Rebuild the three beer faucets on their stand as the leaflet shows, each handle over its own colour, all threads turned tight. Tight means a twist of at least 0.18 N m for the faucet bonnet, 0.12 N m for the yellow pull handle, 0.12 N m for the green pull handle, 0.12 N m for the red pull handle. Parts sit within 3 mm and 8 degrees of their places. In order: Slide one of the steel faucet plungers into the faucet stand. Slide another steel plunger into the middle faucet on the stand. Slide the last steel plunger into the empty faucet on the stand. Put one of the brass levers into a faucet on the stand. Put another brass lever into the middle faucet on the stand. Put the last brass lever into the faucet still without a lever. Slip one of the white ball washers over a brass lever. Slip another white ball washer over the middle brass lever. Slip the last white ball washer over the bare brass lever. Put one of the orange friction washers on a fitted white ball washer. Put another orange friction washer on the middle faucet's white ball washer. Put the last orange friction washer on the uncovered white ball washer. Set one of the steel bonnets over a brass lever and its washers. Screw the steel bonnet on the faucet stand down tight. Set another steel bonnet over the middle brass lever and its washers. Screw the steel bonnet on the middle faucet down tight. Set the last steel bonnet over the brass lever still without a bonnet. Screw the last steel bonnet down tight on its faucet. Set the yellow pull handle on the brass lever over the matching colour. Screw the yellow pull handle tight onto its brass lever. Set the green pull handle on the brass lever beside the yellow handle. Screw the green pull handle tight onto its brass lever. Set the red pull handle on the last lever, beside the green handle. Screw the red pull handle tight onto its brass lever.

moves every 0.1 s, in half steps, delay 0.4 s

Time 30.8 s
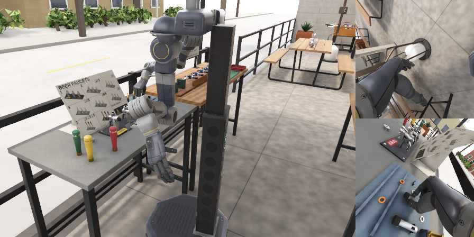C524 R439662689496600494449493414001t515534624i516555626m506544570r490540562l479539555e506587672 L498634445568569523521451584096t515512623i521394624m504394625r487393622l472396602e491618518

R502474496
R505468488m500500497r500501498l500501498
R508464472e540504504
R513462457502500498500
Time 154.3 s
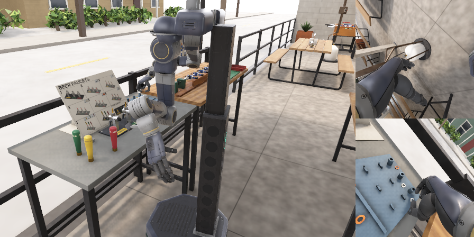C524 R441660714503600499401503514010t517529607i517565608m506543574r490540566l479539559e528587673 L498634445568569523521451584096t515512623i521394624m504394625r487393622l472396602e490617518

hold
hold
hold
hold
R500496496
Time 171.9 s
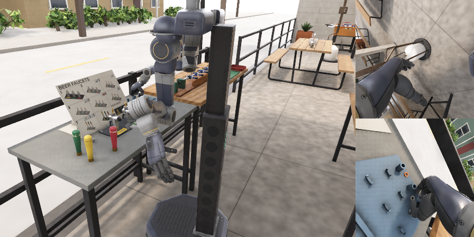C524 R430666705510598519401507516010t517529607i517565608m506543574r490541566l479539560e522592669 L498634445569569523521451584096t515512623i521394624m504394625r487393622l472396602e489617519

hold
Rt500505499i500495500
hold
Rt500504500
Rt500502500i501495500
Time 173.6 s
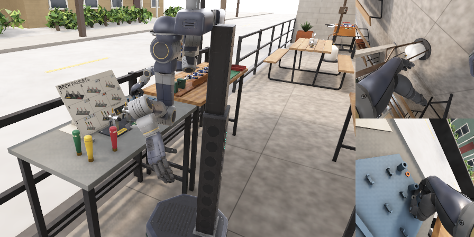C524 R430668705510598519401507516002t518533606i519558608m506543570r491541561l479539556e522593669 L498634445568569523521451584096t515512623i521394624m504394625r487393622l472396602e489617519

R502486500
R500480498
R500476498m500501499r499501499
R502472494
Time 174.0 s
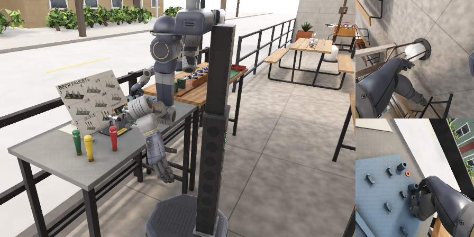C524 R431667705510598519401507516002t518534606i518559608m506544566r490541559l479540553e522593669 L498634445569569523521451584096t515512623i521394624m504394625r487393622l472396602e489617519

R503468486
R506466474
R507464458
R509462444
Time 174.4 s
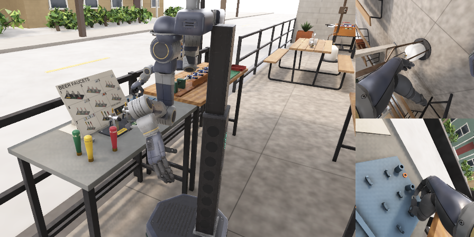C524 R431662704510598519401507516003t518534606i518558608m506544564r490542558l479541552e524592670 L498634445569569523521451584096t515512623i521394624m504394625r487393622l472396602e489617519

R512462433e525508490
R513462427e523510487
R513466423e519514483
R513468423e513516481
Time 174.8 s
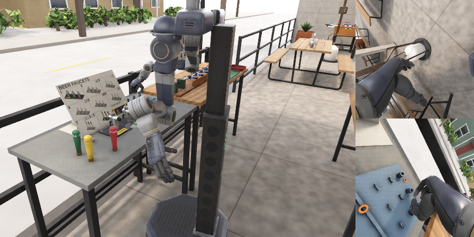C524 R432654696510598519401506516003t518534606i518558608m506544564r490542558l478541552e529593668 L498634445568569523521451584096t515512623i521394624m504394625r487393622l472396602e489617519

R513470423e509516481
R513472421e507516480
R513472419e503516482
R513472421e499516482 Le500500500
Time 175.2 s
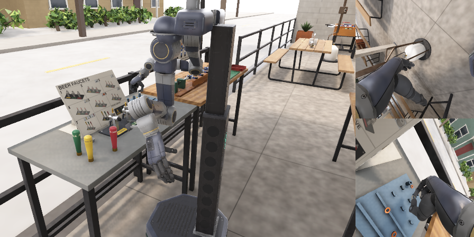C524 R434647679509598520401506516003t518534606i518558608m506544564r490542558l478541552e533596664 L498634445568569523521451584096t515512623i521394624m504394625r487393622l472396602e490617519

R515474421e495516482
R515476419e491516481
R513478419e485516481
R513480421
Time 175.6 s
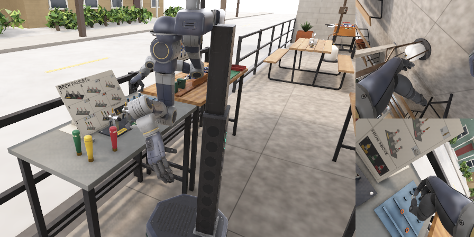C524 R437640662509598520401506516003t518534606i518558608m506544564r490542558l478541552e534600660 L498634445569569523521451584096t515512623i521394624m504394625r487393622l472396602e490617519

R513480421
R513482427
R512486437
R509490448
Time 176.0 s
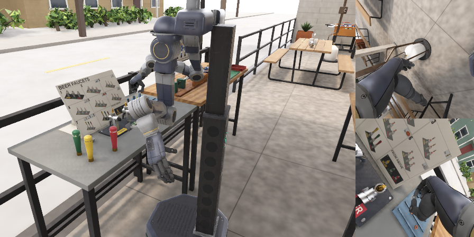C524 R440635644510598519401506516003t518534606i518558608m506544564r490542558l478541552e532604655 L498634445568569523521451584096t515512623i521394624m504394625r487393622l472396602e489617519

R508494460
R506498472
R505502480
R505502486
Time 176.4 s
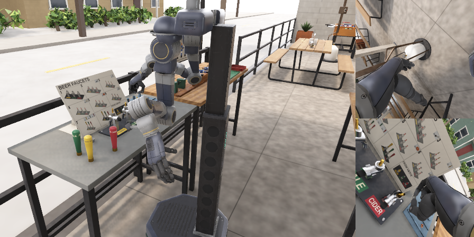C524 R442632630510598519401507516003t518534606i518558608m506544564r490542558l478541552e528607651 L498634445569569523521451584096t515512623i521394624m504394625r487393622l472396602e489617519

hold
hold
hold
hold
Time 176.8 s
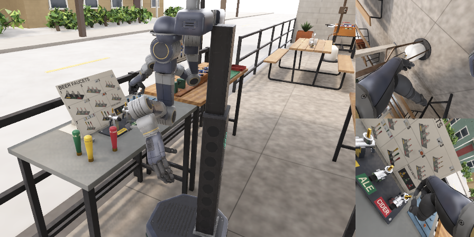C524 R443632625510598519401507516003t518534606i518558608m506544564r490542558l478541552e526608649 L498634445569569523521451584096t515512623i521394624m504394625r487393622l472396602e489617519

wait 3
R502500500
hold
Rt500503499i501495497
hold
hold
R500506502
R498512502
R498512502
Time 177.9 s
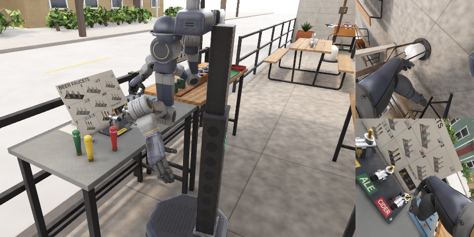C524 R443633625510598519401507516003t518533607i518558608m506544564r490542558l478541552e526608649 L498634445569569523521451584096t515512623i521394624m504394625r487393622l472396602e489617519

R498508502
R500504504
R502502504
R502502502
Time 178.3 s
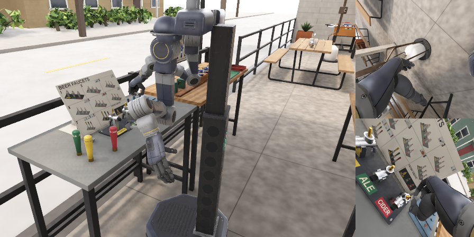C524 R442634625510598519401507516003t518533607i518558608m506544564r490542558l478541552e527608649 L498634445569569523521451584096t515512623i521394624m504394625r487393622l472396602e489617519

R502504500
R502506500
R502506500
hold
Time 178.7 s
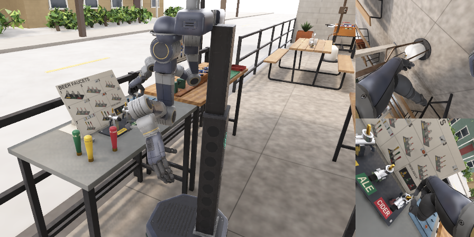C524 R442635626510598519401507516003t518533607i518558608m506544564r490542558l478541552e527608650 L498634445569569523521451584096t515512623i521394624m504394625r487393622l472396602e489617519

hold
hold
hold
Rt500505497i501497500
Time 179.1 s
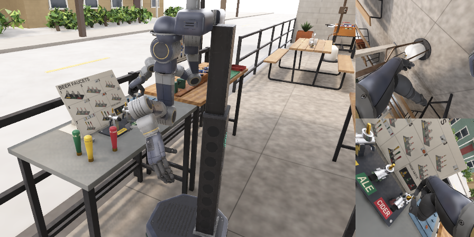C524 R442636626510598519401507516004t518532608i519557607m506544564r490542558l478541552e527608650 L498634445568569523521451584096t515512623i521394624m504394625r487393622l472396602e489617519

hold
hold
R502498500500500496500i500497499
R500496500501500490500t501502498i500498499m500500501r500500501l500500501
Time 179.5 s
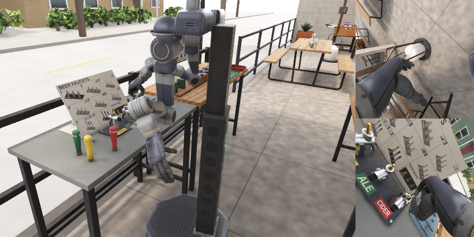C524 R442636626510598519401507516004t518532608i519557607m506544564r490542558l478541552e527608650 L498634445568569523521451584096t515512623i521394624m504394625r487393622l472396602e489617519

R500496498501500482500m500500502
R500498500501500476500m500499503r500500502l501500502
R498500500500500472500t500502499
R498500500500500470500
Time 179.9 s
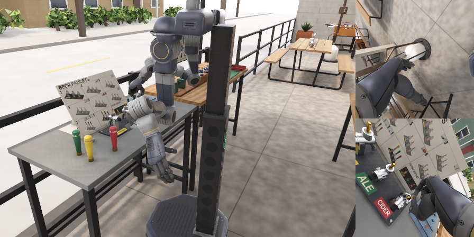C524 R442636626512597519402509516002t517533607i519557607m506544564r490542558l478541552e525609649 L498634445568569523521451584096t515512623i521394624m504394625r487393622l472396602e489617519

R498500500500500472500
R500500500500500476500
R502498498501500486500
hold
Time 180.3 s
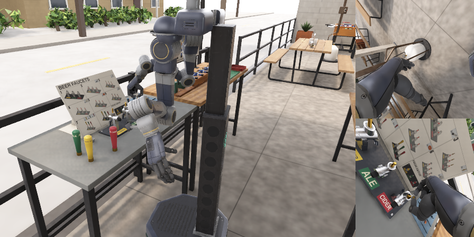C524 R442636626531593520405528516002t518533607i519557607m506543567r490542560l479541554e512608648 L498634445569569523521451584096t515512623i521394624m504394625r487393622l472396602e489617519

R502498500
hold
hold
hold
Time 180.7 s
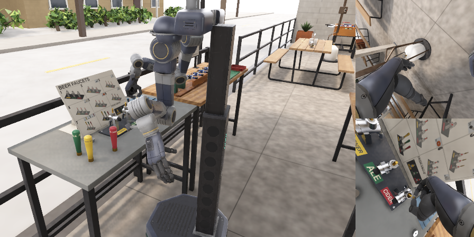C524 R442636626544587520410541516002t518533607i519557607m506543567r490542560l479541554e505606650 L497634445569569523521451584096t515512623i521394624m504394625r487393622l472396602e489617519

R502502500
hold
R502504500
R502504500
hold
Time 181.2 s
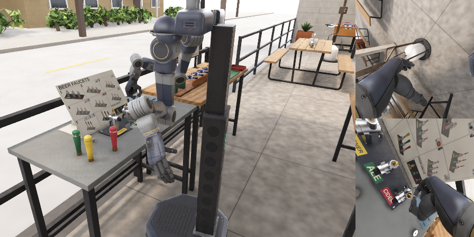C524 R442636626544588520410541516002t518533607i519557607m506543567r490542560l479541554e505606650 L498634445569569523521451584096t515512623i521394624m504394625r487393622l472396602e489617519

hold
hold
hold
hold
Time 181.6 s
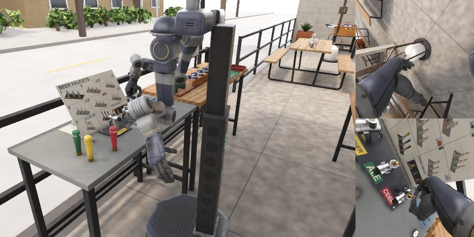C524 R442637626544588520410541516002t518533607i519557607m506543567r490542560l479541554e506606650 L498634445569569523521451584096t515512623i521394624m504394625r487393622l472396602e489617519

R502504500
R502508500
R504510500
R504510500
R502508500
R502508500
R502508500
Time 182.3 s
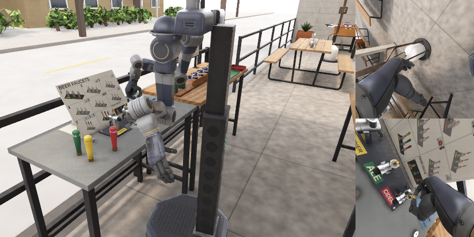C524 R442638626544588520410541516002t518533607i519557607m506543567r490542560l479541554e507607649 L498634445569569523521451584096t515512623i521394624m504394625r487393622l472396602e489617519

R502506500
R502504500
hold
hold
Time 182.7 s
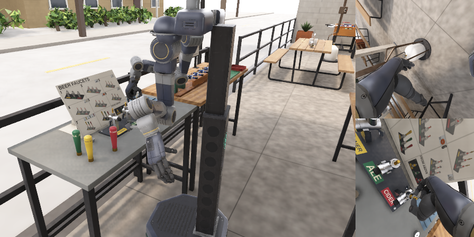C524 R442640626544588520410541516002t518533607i519557607m506543567r490542560l479541554e507607649 L498634445569569523521451584096t515512623i521394624m504394625r487393622l472396602e489617519

hold
Rt500501500i500499500
Rt501500500i500499500
Rt500498500i500502500
Rt500497500i500503500
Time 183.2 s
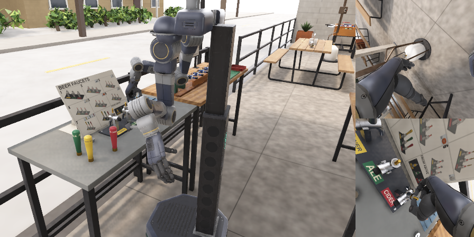C524 R442641626544588520410541516002t518533607i519557607m506543567r490542560l479541554e508607649 L498634445569569523521451584096t515512623i521394624m504394625r487393622l472396602e489617519

Rt500496500i500504500
Rt499496500i499506500m500500502r500499501l500499501
Rm500500504r500498503l500500502
Rt500500499m500500505r500499504l500500502
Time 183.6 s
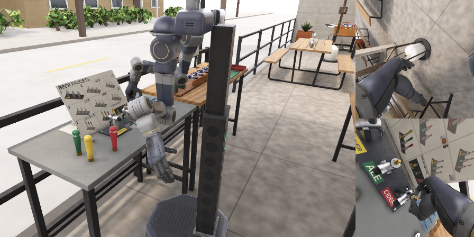C524 R442641626544588520410541516005t518531607i519559607m506543567r490542560l479541554e508607649 L498634445569569523521451584096t515512623i521394624m504394625r487393622l472396602e489617519

Rm500500504r500499504l500500502
Rm500500503r500500502l500500502
Rr500500502
Rl500500501
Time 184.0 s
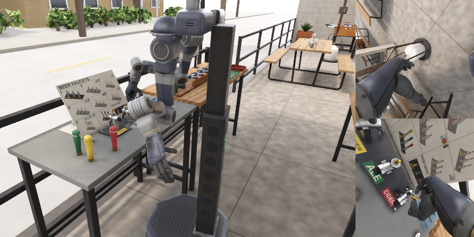C524 R442641626544588520410541516011t517527607i518564607m506543571r490540563l478540556e508607649 L498634445569569523521451584096t515512623i521394624m504394625r487393622l472396602e489617519

hold
R502490500
R502472500l501499501
R504464504498496500500
R505466514496490502500
R506480528492482503500
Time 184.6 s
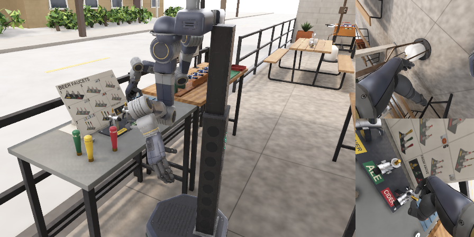C524 R442640626544588520410541516010t518528606i518565607m506543574r490540566l478540558e507607649 L498634445569569523521451584096t515512623i521394624m504394625r487393622l472396602e489617519

R509500543490474505500
R511514551488470507500
R511520551488470507500e562500508
R509522551490470507500
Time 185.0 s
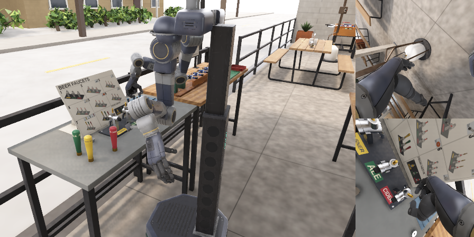C524 R442634628542588521409541510010t518528606i518565607m506543574r490540566l479539559e508606651 L497634445569569523521451584096t515512623i521394624m504394625r487393622l472396602e489617519

R509522551490468507500
R509522549488468507500
R509522547488470507500
R511524549488470507500
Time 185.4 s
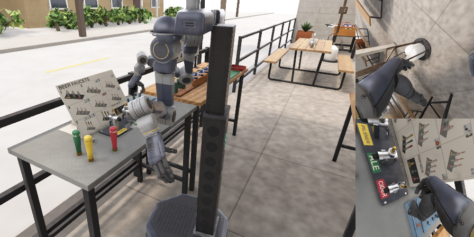C524 R444637639533592521408536486010t518528606i518565607m506543574r490540566l479539559e522606653 L498634445568569523521451584096t515512623i521394624m504394625r487393622l472396602e489617519

R511524549490468507500
R509526549490468507500
R509526547488470507500
R509526547488470507500
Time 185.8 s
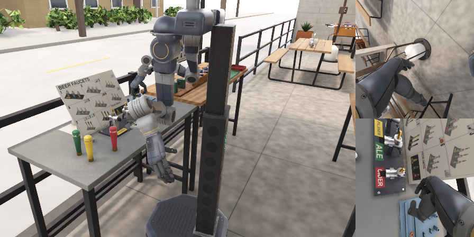C524 R445643649523596519413529461010t518528606i518565607m506543574r490540566l479539559e529605654 L498634445569569523521451584096t515512623i521394624m504394625r487393622l472396602e489617519

R509528547490468507500
R509530547489468509500
R509530545488468507500
R508528539490472507500e478480529
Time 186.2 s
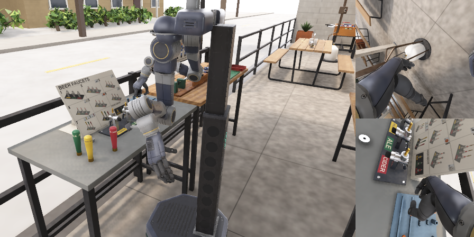C524 R446649660514598514423520439010t518528606i518565607m506543574r490540566l479539559e531602658 L498634445569569523521451584096t515512623i521394624m504394625r487393622l472396602e489617519

R506524532492476507500
R504520524494480506500
R503516516496486504500
R503512510498490502500
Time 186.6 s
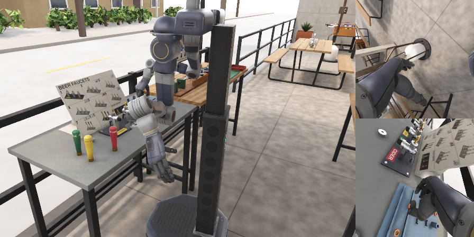C524 R447656670506600507439509421010t518528606i518565607m506543574r490540566l479539559e528598663 L498634445568569523521451584096t515512623i521394624m504394625r487393622l472396602e489617519

R504504504
R502500500500500500500
hold
hold
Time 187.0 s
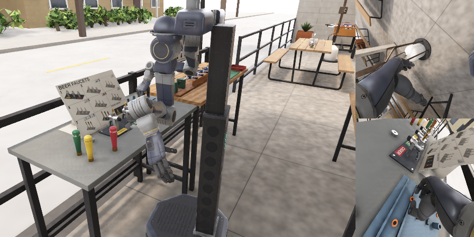C524 R448660675501600503450503413010t518528606i518565607m506543574r490540566l479539559e524596666 L498634445568569523521451584096t515512623i521394624m504394625r487393622l472396602e489617519

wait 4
R500498496
hold
R502498498
hold
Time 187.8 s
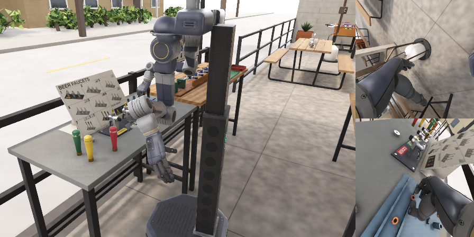C524 R448661676501600503451503413010t518528606i518565607m506543574r490540566l479539559e524596666 L498634445569569523521451584096t515512623i521394624m504394625r487393622l472396602e489617519

R502500500
R496506498
R492512494
R492514494
R492516496
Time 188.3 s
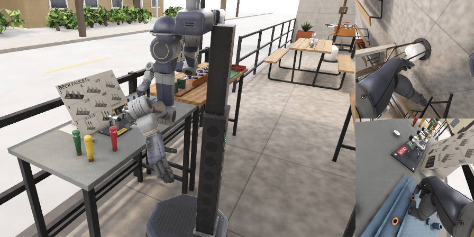C524 R448661675501600503451503413010t518528606i518565607m506543574r490540566l479539559e524596666 L498634445568569523521451584096t515512623i521394624m504394625r487393622l472396602e489617519

R496514496
R500510498
R500506498
R500504498
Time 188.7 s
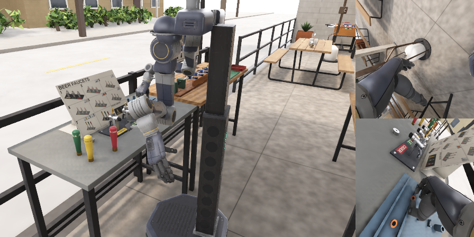C524 R446664674501600503451503413010t518528606i518565607m506543574r490540566l479539559e521597665 L498634445568569523521451584096t515512623i521394624m504394625r487393622l472396602e489617519

hold
hold
hold
Rt500505500i500496501
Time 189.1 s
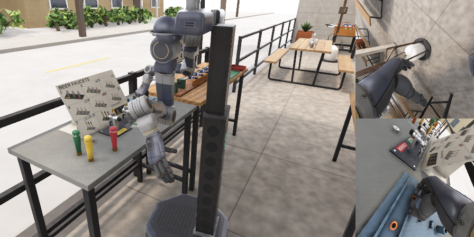C524 R445666674501600503451503413010t518528606i518565607m506543574r490540566l479539559e521597665 L498634445568569523521451584096t515512623i521394624m504394625r487393622l472396602e489617519

hold
Ri500495500
Rt500502500i501495500
Rt500502500i501495500
Rt500498499i500499499
R502502500t500501498i500498498m500500499r500500499l500500499
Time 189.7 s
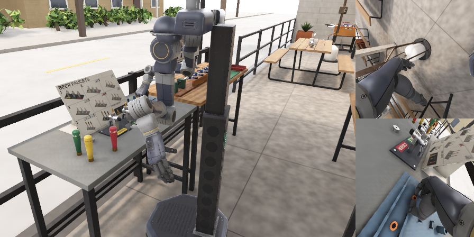C524 R445666674501600503451503413005t518532606i518561608m507543574r490540566l479539559e521597665 L498634445568569523521451584096t515512623i521394624m504394625r487393622l472396602e489617519

Rt500502498i500497498m500500497r500500497l500500497
R502502498t500504499l501500497
Rm500500497r500500497
R502504498i501496498m500500497r500500497l501501498
